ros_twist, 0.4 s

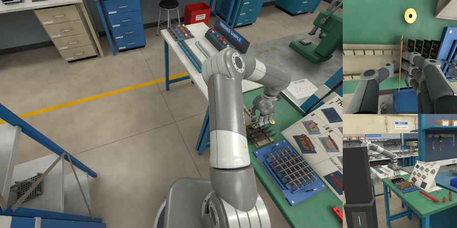R 553 -273 52, -14 -6 -99, -89 -43 16, 4, tips 0 -15 176, 30 12 178, 0 13 178, -30 13 178. Base. Camera 13 163 816, 58 5 -81, 9 -100 0

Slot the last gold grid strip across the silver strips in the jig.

twist: {linear: {x: 0.000, y: 0.000, z: 0.000}, angular: {x: 0.00, y: 0.00, z: 0.00}}
gripper: {position: 0.000}
thumb: {thumb_x: 0.000, thumb_y: 0.012, thumb_z: 0.001}
index: {index_x: 0.000, index_y: -0.013, index_z: 0.001}
middle: {middle_x: 0.000, middle_y: -0.009, middle_z: 0.001}
ring: {ring_x: 0.000, ring_y: -0.010, ring_z: 0.000}
cmd_vel: {linear: {x: 0.000, y: 0.000}, angular: {z: 0.000}}
